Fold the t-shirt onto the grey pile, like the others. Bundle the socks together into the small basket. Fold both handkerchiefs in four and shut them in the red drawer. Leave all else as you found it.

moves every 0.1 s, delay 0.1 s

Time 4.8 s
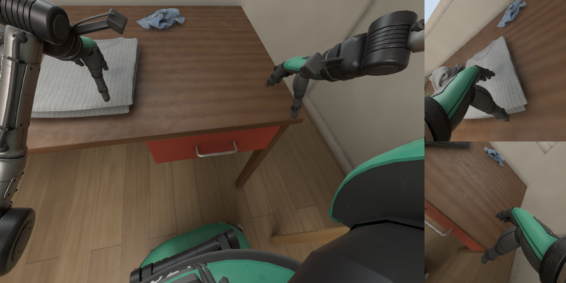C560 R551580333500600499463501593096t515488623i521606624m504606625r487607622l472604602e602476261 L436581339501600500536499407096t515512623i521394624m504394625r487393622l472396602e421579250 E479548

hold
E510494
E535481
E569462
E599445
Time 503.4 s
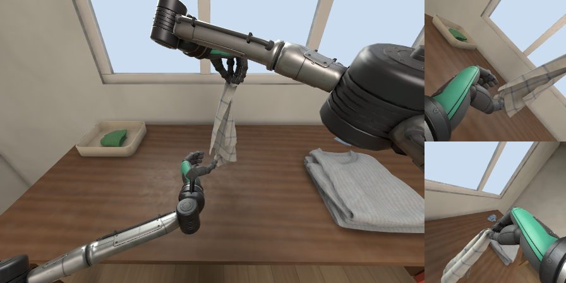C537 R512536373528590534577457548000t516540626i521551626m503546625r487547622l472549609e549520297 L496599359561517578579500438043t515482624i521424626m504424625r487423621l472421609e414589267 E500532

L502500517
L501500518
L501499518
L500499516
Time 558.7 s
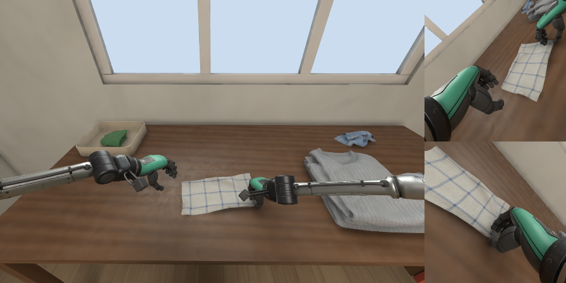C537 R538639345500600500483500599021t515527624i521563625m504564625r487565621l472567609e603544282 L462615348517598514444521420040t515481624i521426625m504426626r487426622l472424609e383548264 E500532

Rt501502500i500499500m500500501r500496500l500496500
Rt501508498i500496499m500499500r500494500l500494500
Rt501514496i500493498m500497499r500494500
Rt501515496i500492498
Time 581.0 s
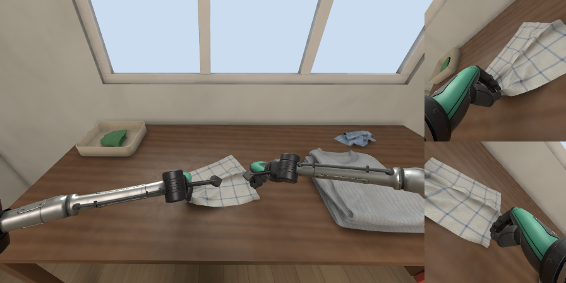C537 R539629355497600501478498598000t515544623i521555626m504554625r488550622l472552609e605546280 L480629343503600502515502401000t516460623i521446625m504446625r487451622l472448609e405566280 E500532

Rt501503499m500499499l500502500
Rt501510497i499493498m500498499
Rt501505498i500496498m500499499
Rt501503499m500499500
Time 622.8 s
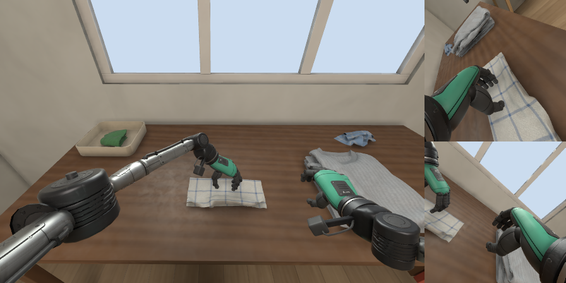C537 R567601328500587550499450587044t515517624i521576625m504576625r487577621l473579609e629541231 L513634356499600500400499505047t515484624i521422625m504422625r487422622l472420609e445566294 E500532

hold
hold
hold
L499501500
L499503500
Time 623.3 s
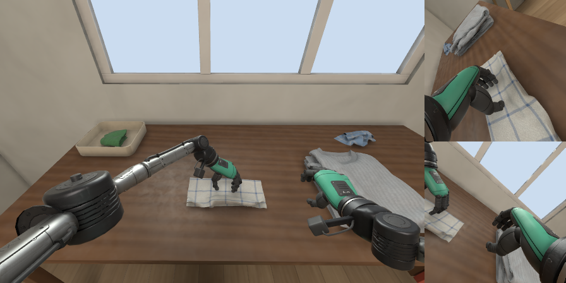C537 R567601328500587550499450587044t515517624i521576625m504576625r487577621l473579609e629541231 L513636356499600500400499505047t515484624i521422625m504422625r487422622l472420609e446566293 E500532

L500504500
L500504500
L500505500
L500505500
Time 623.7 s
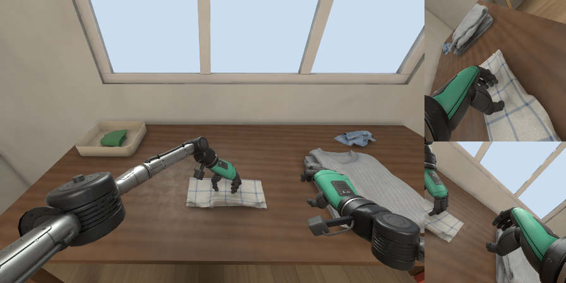C537 R567601328500587550499450587044t515517624i521576625m504576625r487577621l473579609e629541231 L513638357499600500400499505047t515484624i521422625m504422625r487422622l472420609e447567293 E500532

L500504499
L499504500
L500500500
hold
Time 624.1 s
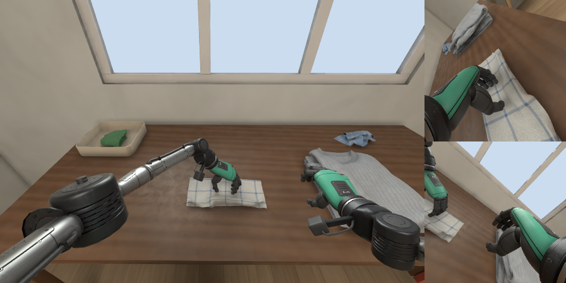C537 R567601328500587550499450587044t515517624i521576625m504576625r487577621l473579609e629541231 L513639357499600500400499505046t515484624i521423625m504422625r487422622l472420609e448567293 E500532

hold
hold
L499500500
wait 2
L500501500
L499502500
L499503500
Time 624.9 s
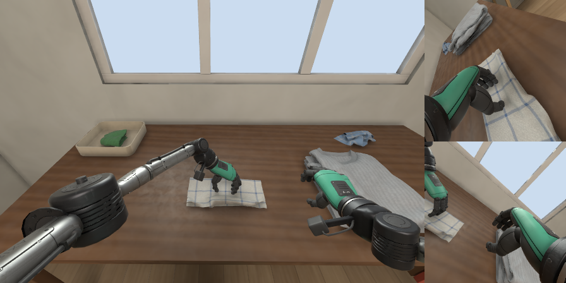C537 R567601328500587550499450587044t515517624i521576625m504576625r487577621l473579609e629541231 L513639357499600500400499505047t515484624i521422625m504422625r487422622l472420609e448567293 E500532

Li499500501
hold
hold
L499504500
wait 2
Lt500495500i500507499m500505500r500506500l500506500
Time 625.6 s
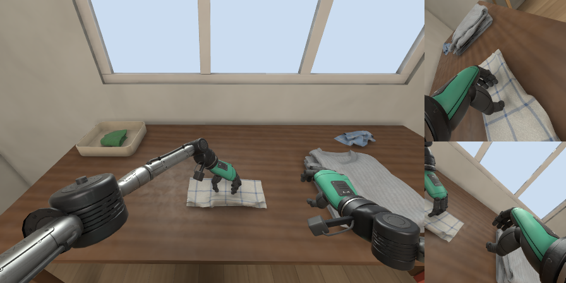C537 R567601328500587550499450587044t515517624i521576625m504576625r487577621l473579609e629541231 L513639357500600500400500505047t515484624i521423626m504422625r487422622l472420609e448567293 E500532

Lt500489500i500513499m500511500r500511500l500512500
L499503500t500489500m500512500r500512500l500512500
Lt500490500i500512500m500512500r500511500l500511500
Lt500492500i500504500m500505500r500506500l500505500
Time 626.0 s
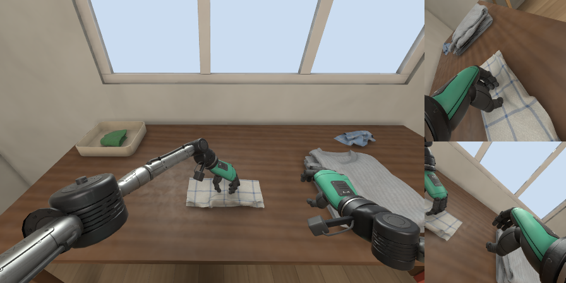C537 R567601328500587550499450587044t515517624i521576625m504576625r487577621l473579609e629541231 L513639357500600500400500505026t515474624i521434625m504433625r487433622l472432609e448567293 E500532

L499503500t500498500i500504500m500504500r500504500l501503500
L499504500t500497500
Lr500505500l500505500
L498503500t501491498i500505499m500503499l500505500
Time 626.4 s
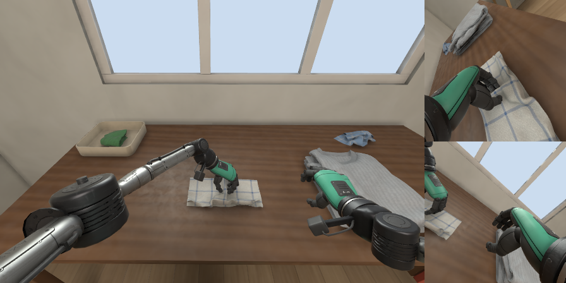C537 R567601328500587550499450587044t515517624i521576625m504576625r487577621l473579609e629541231 L513639357499600500400499505016t515469624i521438625m504438625r487438622l473436609e448567293 E500532

Lt502485495i500509497m500505498r500505500l500505500
Lt501486495l500503500
L499503500t501493498i500505499
Lt500498500i500502500
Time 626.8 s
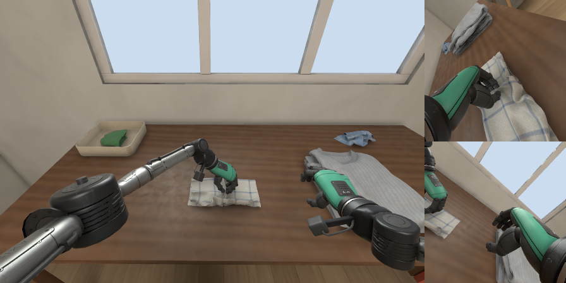C537 R567601328500587550499450587044t515517624i521576625m504576625r487577621l473579609e629541231 L513639357499600500400499505001t516459621i521443623m504442624r487444622l472442609e448567293 E500532

Lt500499500m500500501r500501500l500501500
Lt499500500m500501501r500502500l500502500
L500504500t499502501i500501500m500500501
Lt499503502i500500501
L499503499t500504502i500499501
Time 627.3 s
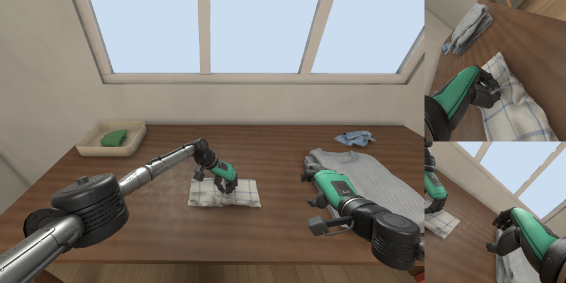C537 R567601328500587550499450587044t515517624i521576625m504576625r487577621l473579609e629541231 L513639357499600500400499505001t516460622i521444624m504443624r487446622l472444609e449567293 E500532

Lt500503501r500501500l500501500
Lm500500501r500502500l500502500
hold
hold
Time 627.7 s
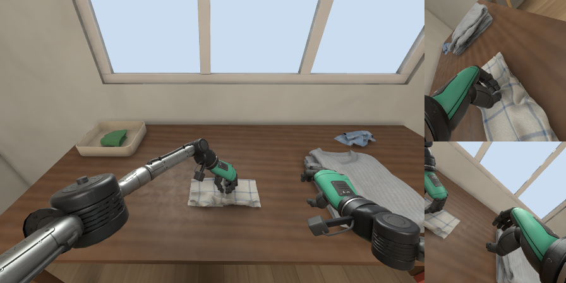C537 R567601328500587550499450587044t515517624i521576625m504576625r487577621l473579609e629541231 L513639357499600500400499505004t515464624i521445624m504444625r487447622l472446609e449567293 E500532

hold
Lt500501501
hold
Li500498501
Lt500501500i500499501r500501500
L500500500t500497499i500501500m500501500l500501500
L499501500t501491497i500504499m500503499
Lt501485495i500507498m500505499
Li500507498m500504499
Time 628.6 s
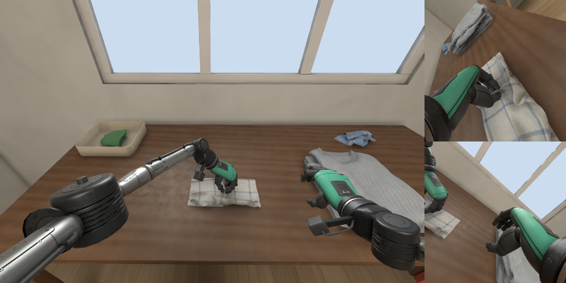C537 R567601328500587550499450587044t515517624i521576625m504576625r487577621l473579609e629541231 L513639357499600500400499505000t516461623i521445624m504445625r487449622l472447609e448567293 E500532

Lt501487495r500501500
Lt501487495i499508497m501504498r500502500l500501500
hold
Li499509497
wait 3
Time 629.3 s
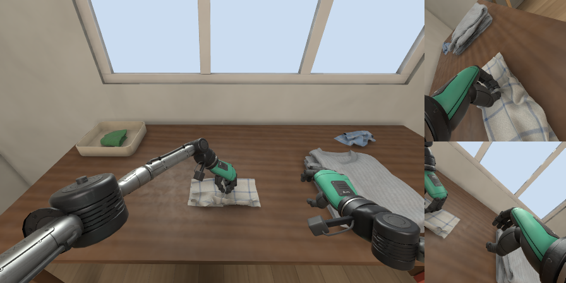C537 R567601328500587550499450587044t515517624i521576625m504576625r487577621l473579609e629541231 L513639357499600500400499505000t516460623i521445625m505447625r487451622l472448609e448567293 E500532

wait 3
L499498500
L499494499
L500489500l500501500
L501485500
L500483500
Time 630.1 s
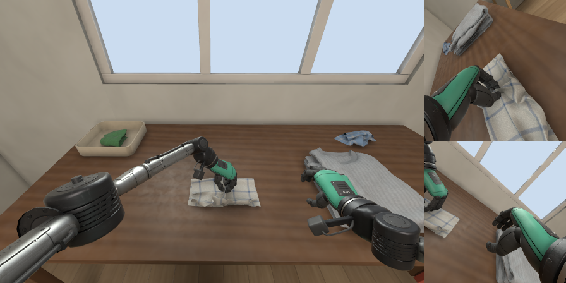C537 R567601328500587550499450587044t515517624i521576625m504576625r487577621l473579609e629541231 L513636356499600500400499505000t516460623i521445625m505447624r487451622l472448609e446567293 E500532

L500483499
L500483499
L500484500
L500484500
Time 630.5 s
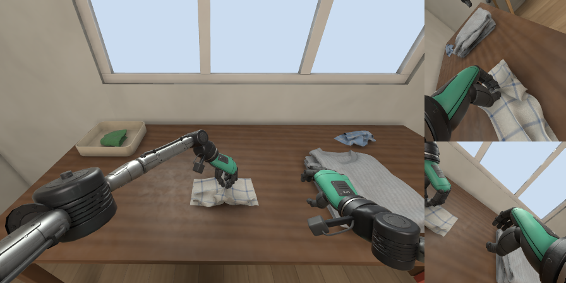C537 R567601328500587550499450587044t515517624i521576625m504576625r487577621l473579609e629541231 L513629356499600500400499505000t516460623i521445625m505447624r487451622l472449609e443565294 E500532

L500484500
L499487500
L500491499
L500495499
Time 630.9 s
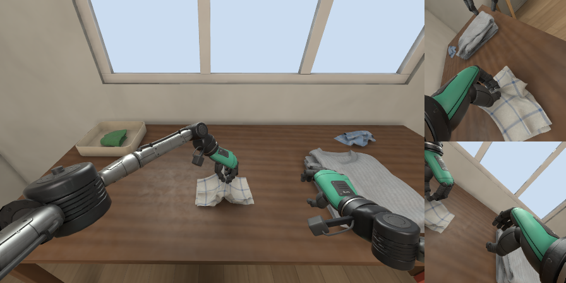C537 R567601328500587550499450587044t515517624i521576625m504576625r487577621l473579609e629541231 L513623357499600500400499505000t516460623i521445625m505447624r487451622l472449609e440563295 E500532

hold
hold
hold
L500495500
L500490499499499498500
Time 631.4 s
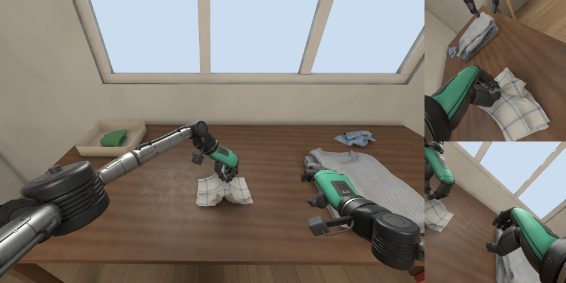C537 R567601328500587550499450587044t515517624i521576625m504576625r487577621l473579609e629541231 L513622356499600500400499505000t516460623i521445625m505447624r487451622l472449609e440562295 E500532

L500484499500499497500
L499481498500499496500e488494501
L499479498500499496500e487493501
L499479498499498496500
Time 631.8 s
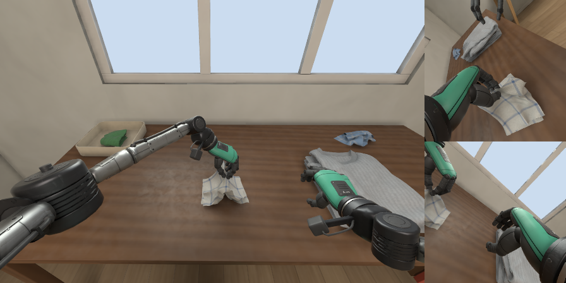C537 R567601328500587550499450587044t515517624i521576625m504576625r487577621l473579609e629541231 L513616356502600500400502504000t516459623i521445625m505447624r487451622l472449609e436561295 E500532

L500479498499498496500
L500478498500499496500t501487495
L500478498500499496500
L499479498500499496500
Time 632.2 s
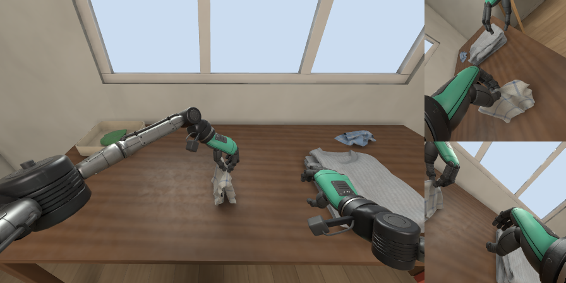C537 R567601328500587550499450587044t515517624i521576625m504576625r487577621l473579609e629541231 L513606355508600500400508502000t516459623i521445625m505447624r487451622l472449609e432559295 E500532

L499483498499499497500
L499488499499499497500
L500494500
hold
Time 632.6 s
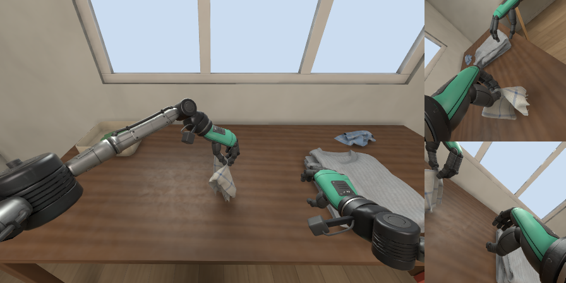C537 R567601328500587550499450587044t515517624i521576625m504576625r487577621l473579609e629541231 L513599355513599500401513500000t516459623i521445625m505447624r487451622l472449609e429558294 E500532

hold
hold
hold
hold
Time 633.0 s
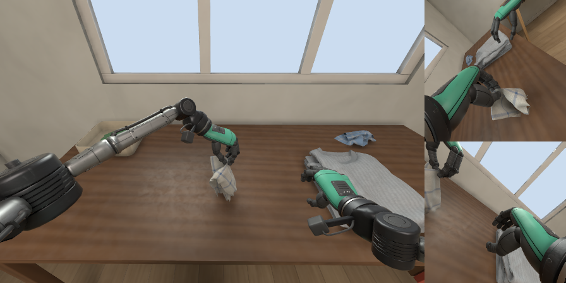C537 R567601328500587550499450587044t515517624i521576625m504576625r487577621l473579609e629541231 L513599355514599499401514500000t516459623i521445625m505447624r487451622l472449609e428558294 E500532

hold
hold
hold
hold
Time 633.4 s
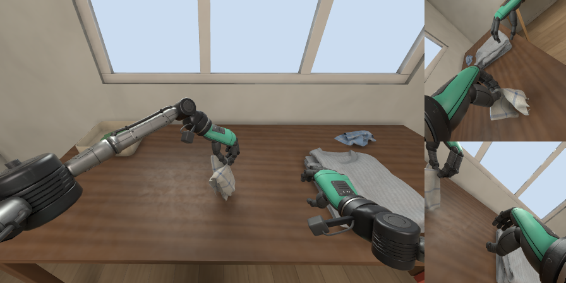C537 R567601328500587550499450587044t515517624i521576625m504576625r487577621l473579609e629541231 L513599355514599499401514500000t516459623i521445625m505447624r487451622l472449609e429558294 E500532

hold
hold
hold
hold
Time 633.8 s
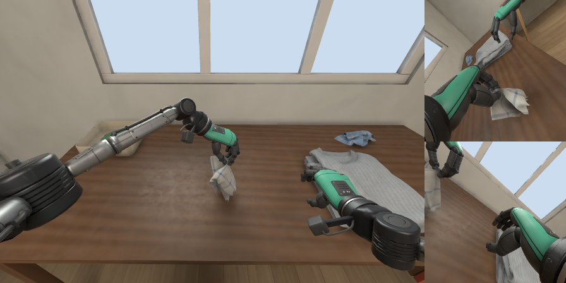C537 R567601328500587550499450587044t515517624i521576625m504576625r487577621l473579609e629541231 L513599354514599499401514500000t516459623i521445625m505447624r487451622l472449609e429558294 E500532

hold
hold
hold
hold
